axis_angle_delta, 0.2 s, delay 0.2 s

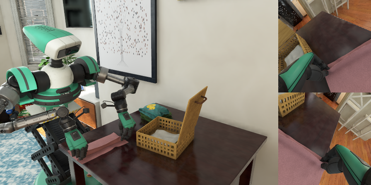R 492 -147 768, -19 10 -98, 98 -10 -20, 0, tips 13 40 125, 24 48 125, 2 47 125, -10 43 56, -22 42 51. L 523 85 767, -21 -7 -97, -97 11 20, 0, tips 14 -41 125, 24 -49 125, 4 -48 126, -10 -43 56, -22 -42 51. Camera 1264 -603 1352, -63 71 -32, 75 66 -3

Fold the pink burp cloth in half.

right position: 0.2 0.0 0.1; rotation: -0.11 0.99 -0.06 0.2; thumb: 0.2 -0.1 -0.1; index: 0.0 0.8 0.1; middle: 0.3 0.8 0.0; ring: 0.0 -0.1 0.2; little: 0.1 -0.1 0.4
left position: 0.1 -0.1 0.1; thumb: 0.2 0.2 -0.2; index: 0.0 -0.8 0.1; middle: 0.2 -0.8 -0.1; ring: 0.0 0.2 0.4; little: 0.1 0.2 0.3
